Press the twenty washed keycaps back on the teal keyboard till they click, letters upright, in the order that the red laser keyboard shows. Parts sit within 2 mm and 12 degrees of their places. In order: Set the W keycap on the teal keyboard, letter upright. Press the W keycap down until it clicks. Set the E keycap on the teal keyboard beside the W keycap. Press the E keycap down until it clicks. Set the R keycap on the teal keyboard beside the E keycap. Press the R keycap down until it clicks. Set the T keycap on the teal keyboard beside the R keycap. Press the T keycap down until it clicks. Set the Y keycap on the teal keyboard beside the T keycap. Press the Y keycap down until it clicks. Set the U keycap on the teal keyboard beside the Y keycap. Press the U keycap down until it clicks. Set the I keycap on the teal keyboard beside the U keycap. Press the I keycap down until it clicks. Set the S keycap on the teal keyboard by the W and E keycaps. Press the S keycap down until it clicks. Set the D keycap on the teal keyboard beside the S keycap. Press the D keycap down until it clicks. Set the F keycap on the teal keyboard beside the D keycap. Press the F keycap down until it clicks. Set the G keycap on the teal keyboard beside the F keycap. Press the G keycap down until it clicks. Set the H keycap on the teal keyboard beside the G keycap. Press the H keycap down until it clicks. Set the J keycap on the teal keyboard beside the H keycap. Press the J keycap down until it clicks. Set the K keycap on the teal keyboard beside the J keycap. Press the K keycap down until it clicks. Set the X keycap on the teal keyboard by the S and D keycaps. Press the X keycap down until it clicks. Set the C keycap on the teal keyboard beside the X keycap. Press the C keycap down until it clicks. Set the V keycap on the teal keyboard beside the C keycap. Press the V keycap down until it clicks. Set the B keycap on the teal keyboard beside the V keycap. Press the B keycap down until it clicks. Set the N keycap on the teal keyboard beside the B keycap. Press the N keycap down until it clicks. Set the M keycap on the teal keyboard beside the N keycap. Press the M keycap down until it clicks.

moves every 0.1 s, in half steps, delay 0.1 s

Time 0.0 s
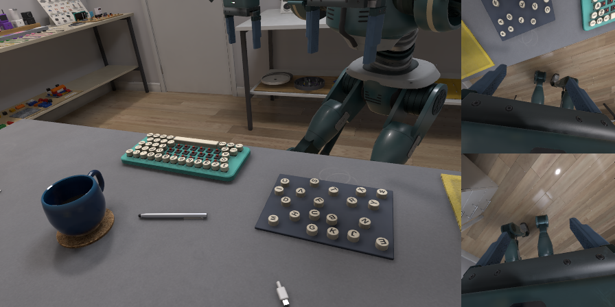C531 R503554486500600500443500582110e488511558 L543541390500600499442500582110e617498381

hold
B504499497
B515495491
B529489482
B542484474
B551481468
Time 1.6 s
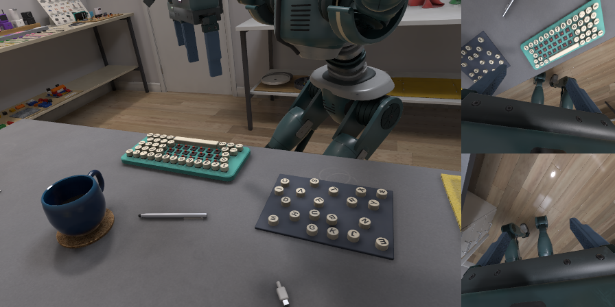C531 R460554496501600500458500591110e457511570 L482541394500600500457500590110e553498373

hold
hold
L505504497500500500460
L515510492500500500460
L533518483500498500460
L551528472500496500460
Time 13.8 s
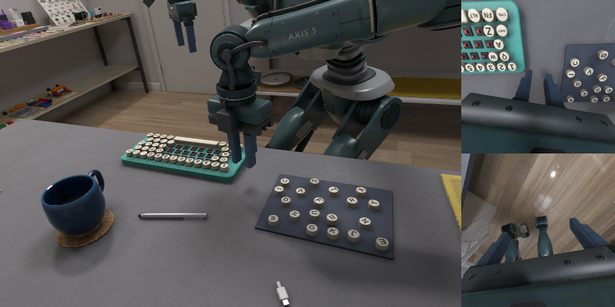C531 R460554496501600500458500591110e457511570 L500584374500600499582500442023e573517364

L597500410500458500500
L597502408499456497500
L595504409499458497500
L589508413500460500500
L585514420500464500500
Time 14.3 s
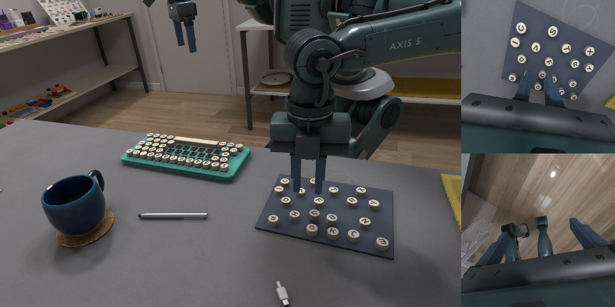C531 R460554496501600500458500591110e457511570 L525584349500600499598500478023e598526366

L574516429498468499500
L558518443498474499500
L543516457498480499500
L531514470500486500500
L519510481500492500500
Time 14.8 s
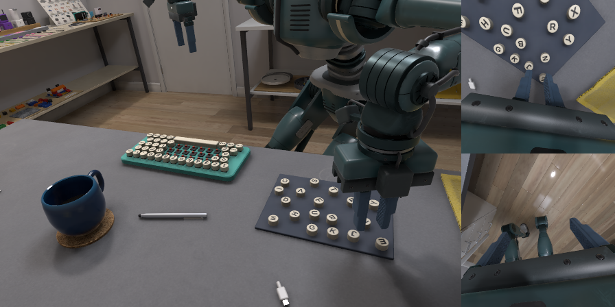C531 R460554496501600500458500591110e457511570 L543588332500600499600500505023e608530370

L509508490
L503504497
hold
L500500500500498500500
hold
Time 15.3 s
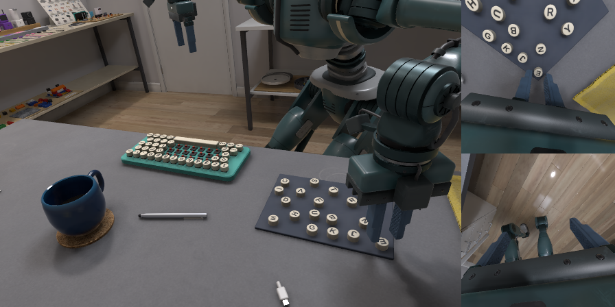C531 R460554496501600500458500591110e457511570 L546590330500600499600500509023e609530371

hold
L500506500
L499514502501500498500
L499518502
L500516500
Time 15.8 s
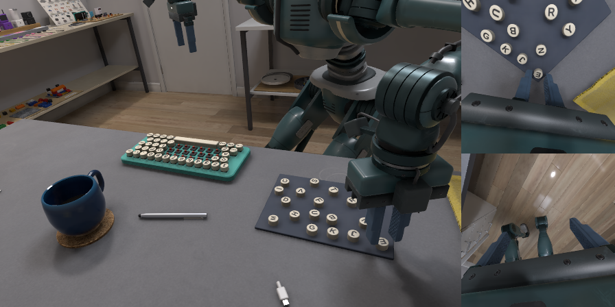C531 R460554496501600500458500591110e457511570 L546592330501600500600499510023e609530370

L500510500
hold
L500500500
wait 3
L500500500500500500477
hold
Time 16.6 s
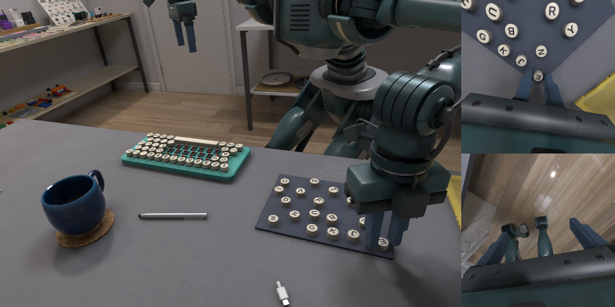C531 R460554496501600500458500591110e457511570 L546594330501600500600499510023e608530370

hold
hold
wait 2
L500484500
L497468501
L489462509500502500500
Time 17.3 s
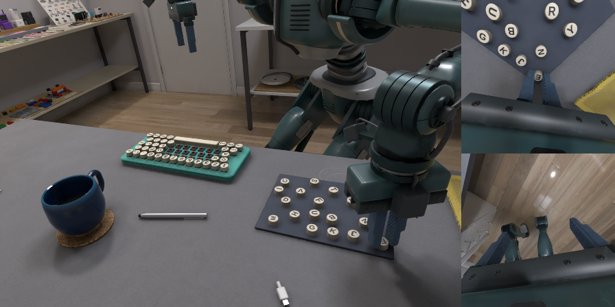C531 R460554496501600500458500591110e457511570 L546593330501600500600499510015e609530370

L479466520500504500500
L460470538500508500500
L441474552500512500500
L425484568500514500500
L413490579500514500500
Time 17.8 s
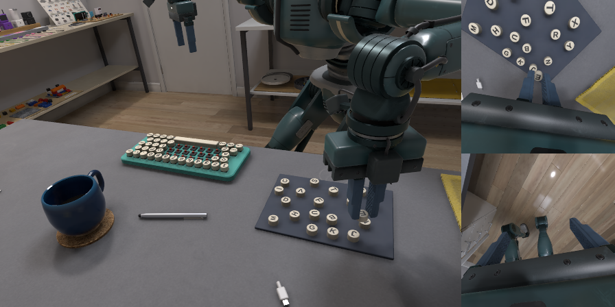C531 R460554496501600500458500591110e457511570 L538584337501600499600499504015e606529369

Re500500500 L406496587502516501500e435468481
L403498590502518501500e424462482
L401498590500518500500e410458485
L401502590500518500500
L401502590502518501500
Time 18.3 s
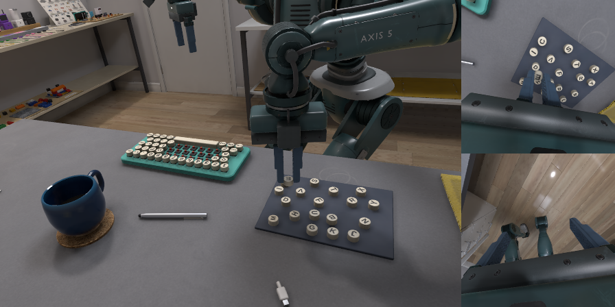C531 R460554496500600500458500591110e457511570 L513583360501600499599499489015e587520364

L402502588502516501500
L408504583499516502500
L413508579499516502500e401482518
L428510567502512501500e415486521
L438510554502510501500
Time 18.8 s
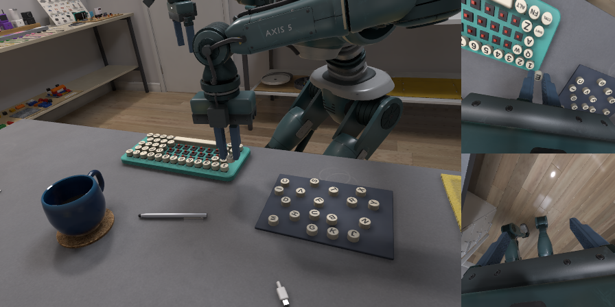C531 R460554496500600500458500591110e457511570 L488584383501600499596499474015e559514366

L453510540501508503500
L467508529499506502500
L482506517
L491504510500502500500
hold
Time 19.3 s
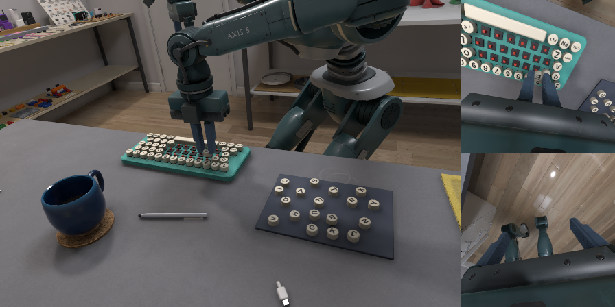C531 R460554496501600500458500591110e457511570 L477586393500600499595499468015e546514371

L498500499
hold
hold
L500506500
L500514500
L500516500
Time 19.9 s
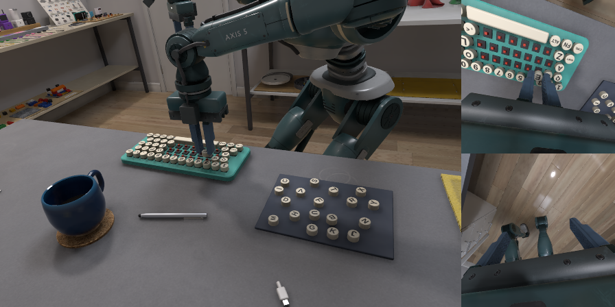C531 R460554496501600500458500591110e457511570 L476587393500600499594500467015e546514371

L500512500
L500506500
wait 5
L502500501
hold
hold
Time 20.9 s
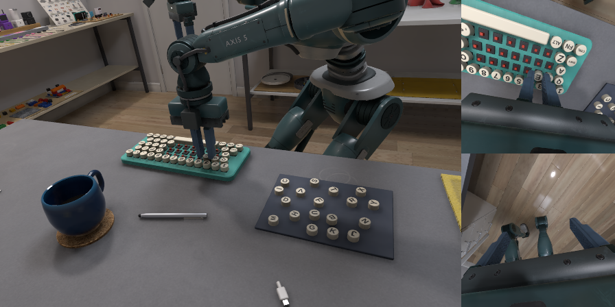C531 R460554496501600500458500591110e457511570 L477589393500600499594500467015e545516371

hold
L500500500499500502510
L500500500499500502507
L500500500500500500500
hold
hold
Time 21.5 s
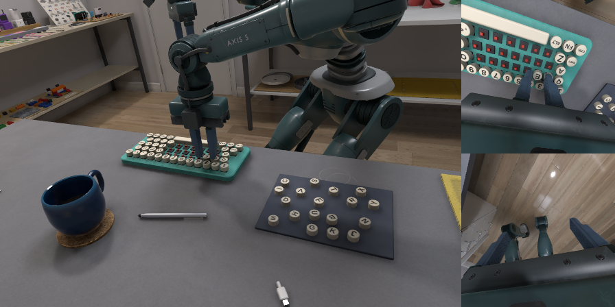C531 R460554496501600500458500591110e457511570 L477589393499600499594500467022e546516371

L500496500
hold
hold
hold
L500500500500500500478
hold
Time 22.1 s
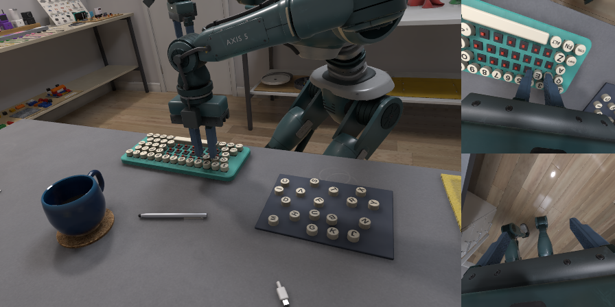C531 R460554496501600500458500591110e457511570 L477589393500600499594500467022e546515371

hold
hold
hold
L500508500
L500516500
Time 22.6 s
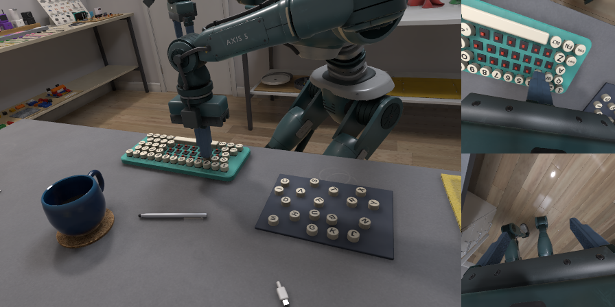C531 R460554496501600500458500591110e457511570 L477589393500600499594500467000e546515371

L500522500
L500530500
L500532500
L500530500
L500510500e499494502
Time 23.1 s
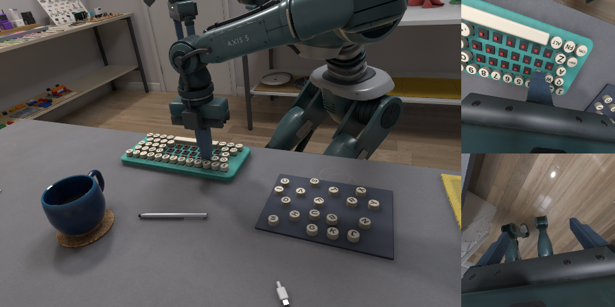C531 R460554496500600500458500591110e457510570 L477590393499600499595500467000e545516371

L500494500
L500490500
hold
hold
hold
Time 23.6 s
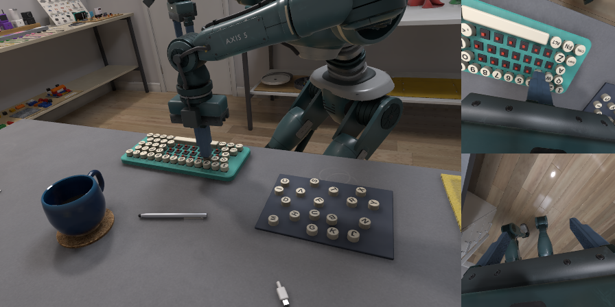C531 R460554496500600500458500591110e457511570 L477588393500600499594500467000e545515371

L506494496500498500523
L516488490500492500500
L534484480500484500500
L552486469500476500500
L576490453500466500500
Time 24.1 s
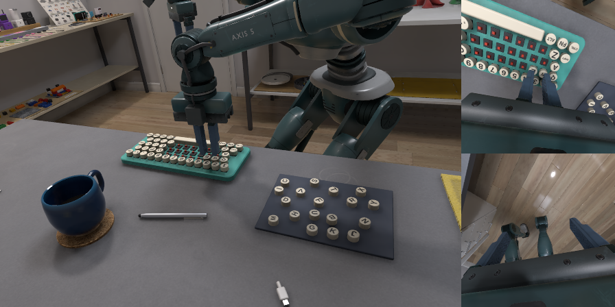C531 R460554496501600500458500591110e457511570 L480586391500600499596500473021e550514369

L594492444500456500500
L609494437500450500500e624514481
L615496432501446498500e627524491
L618500429501444498500e634536502
L618504429501446498500
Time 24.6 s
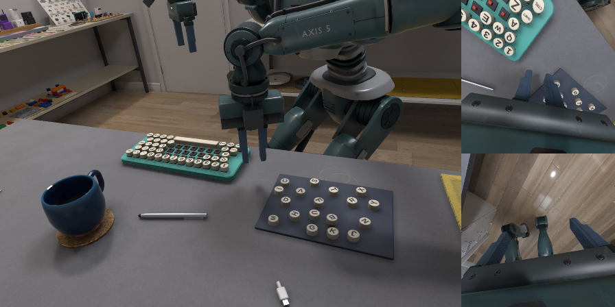C531 R460554496501600500458500591110e457511570 L505584376499600499599501513023e579518364

L612508433501448498500
L602512439499452497500
L587516446498458499500
L574518455500466500500
L557518466501474498500
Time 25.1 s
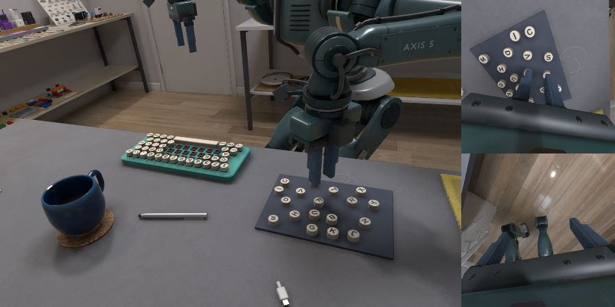C531 R460554496501600500458500591110e457511570 L533587359500600499583501555023e608530370

L540514475499482497500
L522510484498490499500
L511508491500494500500
L505504497
hold
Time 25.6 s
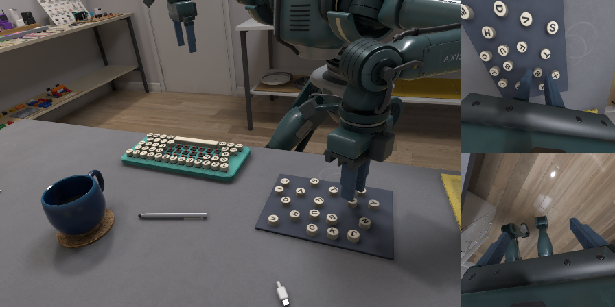C531 R460554496501600500458500591110e457511570 L543590353500600499574500568023e615534374

hold
hold
L498508499
L498516499498500499500
L500518500
L500514500
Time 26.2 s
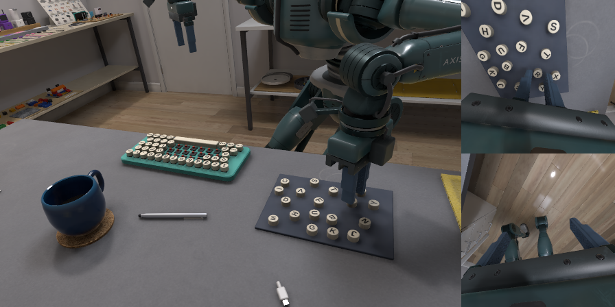C531 R460554496501600500458500591110e457511570 L543592353501600499574500568023e615534374

L500508500
L500504500
hold
hold
L500500500500500500477
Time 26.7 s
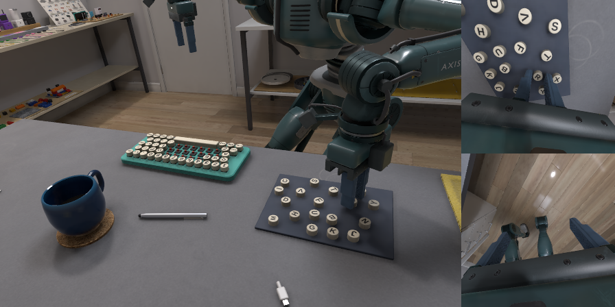C531 R460554496501600500458500591110e457511570 L543594353500600499574500568023e615534374

hold
hold
hold
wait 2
L500484500
L497468501
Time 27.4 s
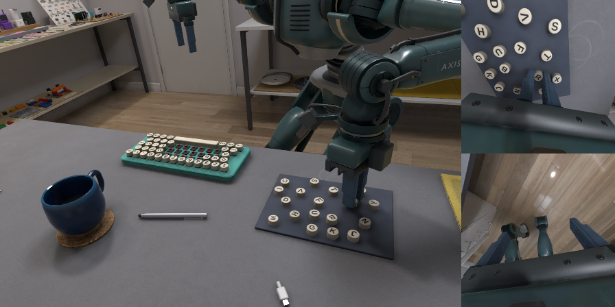C531 R460554496501600500458500591110e457511570 L543594353501600499574500568015e615534374

L490462505500492500500
L479464512501480498500
L464470520501464498500
L448476529500450500500
L433482539500434500500
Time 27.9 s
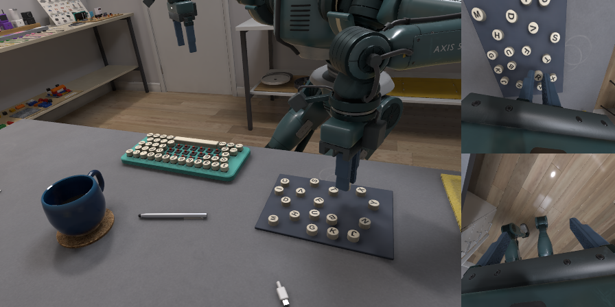C531 R460554496501600500458500591110e457511570 L539585356501600499563500578015e611532372

L424488547500424500500
L419496549500416500500e421458476
L414500550499414502500e416456479
L412500549499412502500e408456485
L412500551500410500500
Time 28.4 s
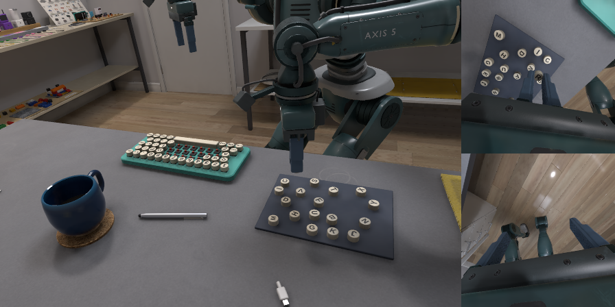C531 R460554496500600500458500591110e457510570 L518583368501600499500501600015e592522365

L412498551499410502500
L414500552499412502500
L414502552499412502500e404476511
L412504551499412502500e401474518
L417506549499416502500e408480523
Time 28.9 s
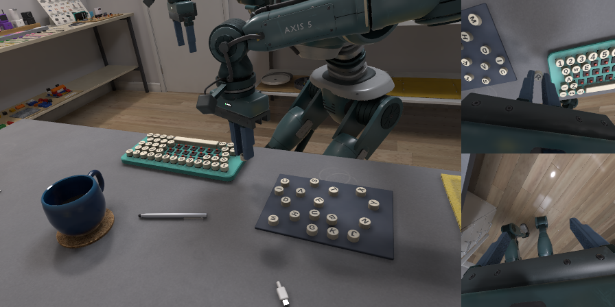C531 R460554496500600500458500591110e457511570 L495583381501600499428501569015e566514365

L425508543499424502500e420490525
L435508538499434502500e431498524
L446510531499446502500e444500522
L458510524499458502500e458500518
L472510516499470502500e470496515
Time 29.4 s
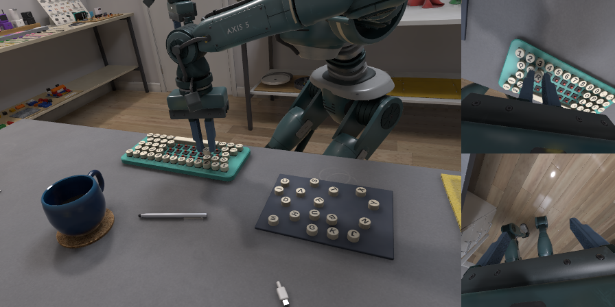C531 R460554496500600500458500591110e457511570 L476585393500600499401501511015e545511372

L484506510499482502500e482500509
L490504505500490500500
hold
hold
hold
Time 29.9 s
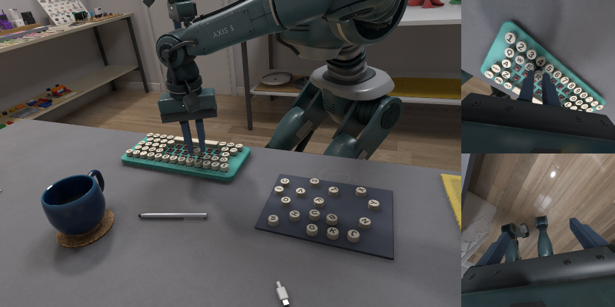C531 R460554496501600500458500591110e457511570 L472586395500600499400500495015e540511374

L501506498501502503500
L501512498
L502514501
L502512501
hold
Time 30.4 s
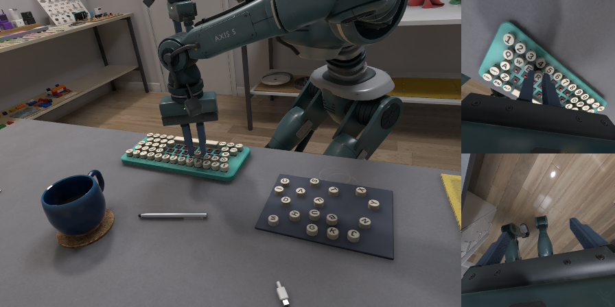C531 R460554496501600500458500591110e457511570 L472588395499600499400499496015e541512374

L500502500
hold
hold
L500500500500500500510
L500500500500500500507
hold
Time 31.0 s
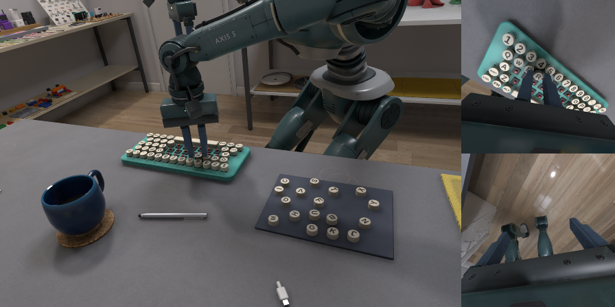C531 R460554496501600500458500591110e457511570 L472589395499600499400499496023e541513374

hold
hold
L500496500
hold
hold
hold
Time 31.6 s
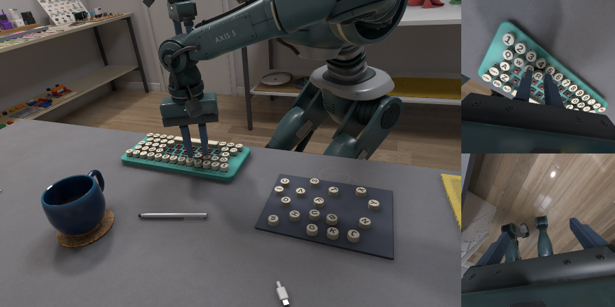C531 R460554496501600500458500591110e457511570 L472589395499600499400499496022e541513374

L500500500500500500478
hold
hold
hold
hold
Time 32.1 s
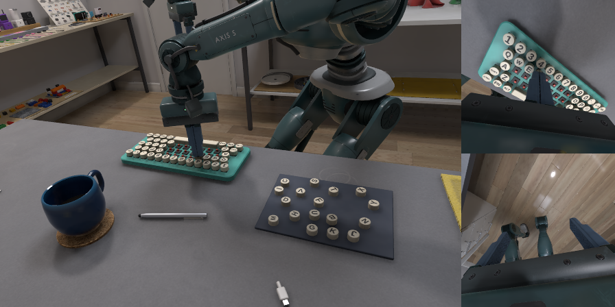C531 R460554496501600500458500591110e457511570 L472589395499600499400499496000e541513374

L499508502
L497516501
L498524499
L498532499
L500534500
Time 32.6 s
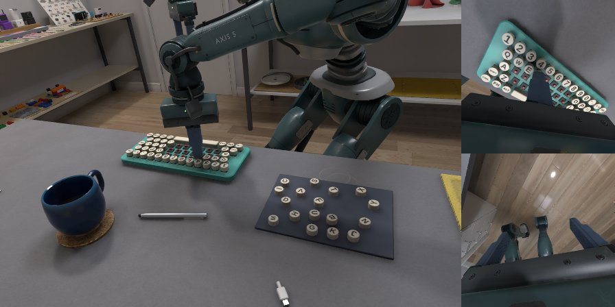C531 R460554496500600500458500591110e457511570 L472589395499600499400499496000e540513374

L500528500
L500512500
L500494500
L498490499
hold
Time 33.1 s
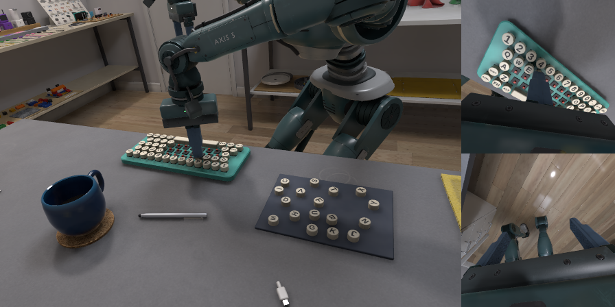C531 R460554496501600500458500591110e457511570 L472589395500600499400499496000e540513374

L500498500
hold
L502500501500500500523
L508494496
L516488490500498500500e519486494
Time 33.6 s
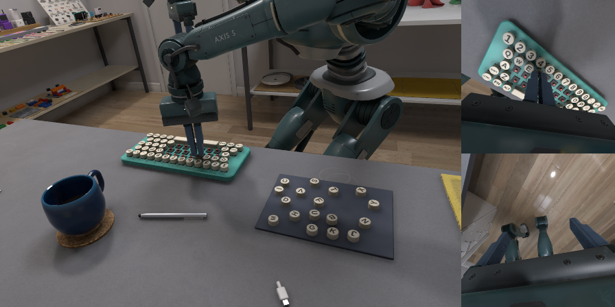C531 R460554496501600500458500591110e457511570 L472588395499600499400499496008e541513374

L533486483
L552486475500496500500
L576490462500494500500
L594490451500494500500
L608492445501494498500
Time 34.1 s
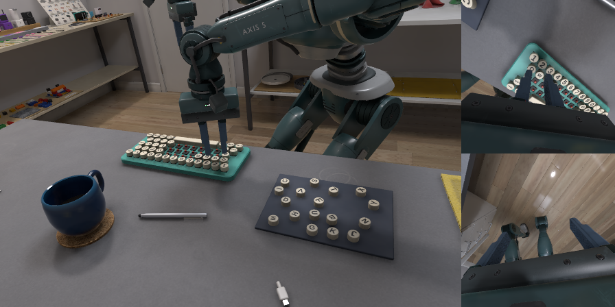C531 R460554496501600500458500591110e457511570 L485585388499600499400499492023e553511369

L613496442501494498500
L616502441501492498500
L616504441501492498500
L611508444499494497500
L603512447499494497500
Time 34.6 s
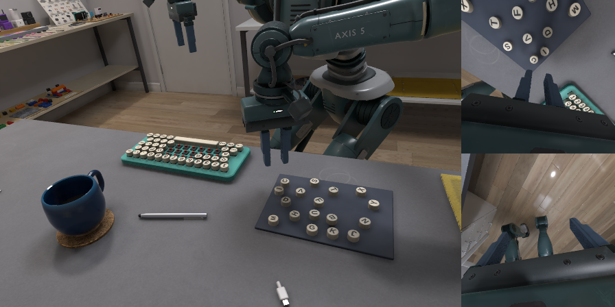C531 R460554496501600500458500591110e457511570 L515585373499600500401499486023e586519364

L588516455499494497500
L571518462
L554518471501498498500
L538516479501498498500
L523510487
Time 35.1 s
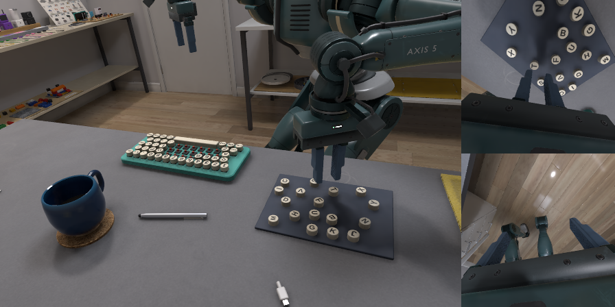C531 R460554496501600500458500591110e457511570 L535589363500600500402500482023e609531370

L513506494498498499500
hold
hold
hold
L498510499
L497518497501500503500
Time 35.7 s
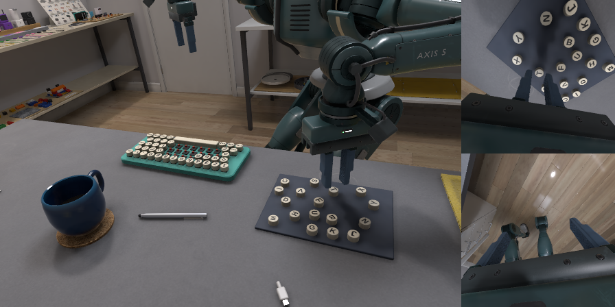C531 R460554496501600500458500591110e457511570 L537590362501600499402501481023e611532372

L499520497
L501516498
L500508500
hold
hold
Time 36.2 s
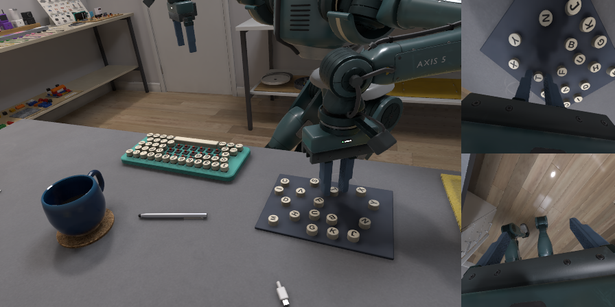C531 R460554496501600500458500591110e457511570 L537594361500600500402500481023e611532372

L500500500
L500500500500500500477
hold
hold
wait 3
L500484500
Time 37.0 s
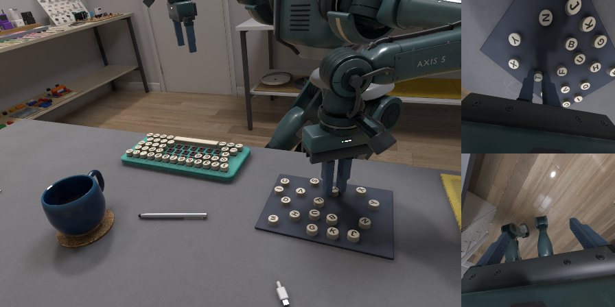C531 R460554496501600500458500591110e457511570 L537594361500600500402500481015e611532372

L497468501500502500500
L490462505500510500500
L477464512500520500500
L460470521500538500500
L442474529498554499500
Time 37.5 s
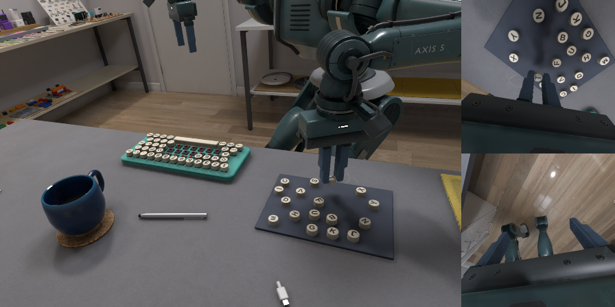C531 R460554496501600500458500591110e457511570 L535587362500600500401499488015e610531371

L424482538500568500500
L412490545500578500500
L404496549500586500500e397452479
L401498552500590500500e390450487
L400500549499592502500e387460497
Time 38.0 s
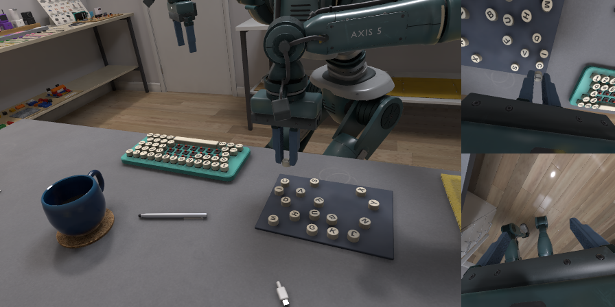C531 R460554496500600500458500591110e457510570 L514583373500600499413500550015e589521365

L400502549499592502500e389468506
L399502551502592501500
L401502552500590500500
L407504547499586502500
L414506544499580502500
